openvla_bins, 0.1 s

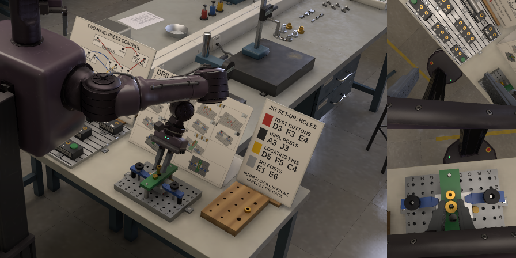R -110 128 1863, -35 92 18, -80 -39 45, 19. L -479 -316 1840, -8 82 57, 99 -1 16, 110. Base. Camera 1274, 8 -82 -57

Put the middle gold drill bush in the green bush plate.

128 129 130 133 130 126 23 128 128 128 128 128 128 255 128 128 128
